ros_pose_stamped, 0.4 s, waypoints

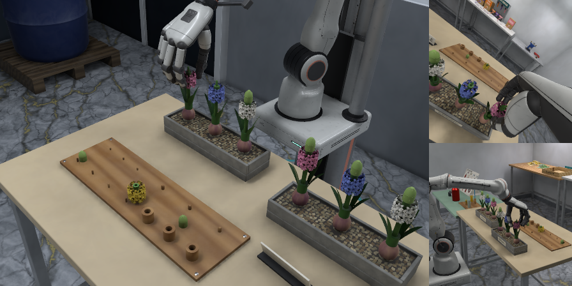R 506 -61 191, -1 0 -100, 100 8 -1, 44, tips 21 34 177, 30 99 179, 5 99 178, -18 96 173, -39 99 155. Base. Camera 1207 818 764, -55 -60 -58, -75 66 3
pose: {position: {x: 0.5058, y: -0.0609, z: 0.1915}, orientation: {x: -0.678, y: -0.735, z: 0.004, w: 0.001}}
gripper: {position: 0.0436}
thumb: {thumb_x: 0.0208, thumb_y: 0.0343, thumb_z: 0.1767}
index: {index_x: 0.0300, index_y: 0.0994, index_z: 0.1785}
middle: {middle_x: 0.0054, middle_y: 0.0992, middle_z: 0.1778}
ring: {ring_x: -0.0178, ring_y: 0.0962, ring_z: 0.1727}
little: {little_x: -0.0388, little_y: 0.0989, little_z: 0.1550}
base: {forward: 0.0000, left: 0.0000, turn_left: 0.000}

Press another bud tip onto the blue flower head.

pose: {position: {x: 0.5072, y: -0.0616, z: 0.1912}, orientation: {x: -0.678, y: -0.735, z: 0.004, w: 0.001}}
gripper: {position: 0.0503}
thumb: {thumb_x: 0.0216, thumb_y: 0.0307, thumb_z: 0.1767}
index: {index_x: 0.0300, index_y: 0.1032, index_z: 0.1786}
middle: {middle_x: 0.0054, middle_y: 0.1021, middle_z: 0.1778}
ring: {ring_x: -0.0178, ring_y: 0.1025, ring_z: 0.1726}
little: {little_x: -0.0387, little_y: 0.1059, little_z: 0.1549}
base: {forward: 0.0002, left: 0.0000, turn_left: 0.000}
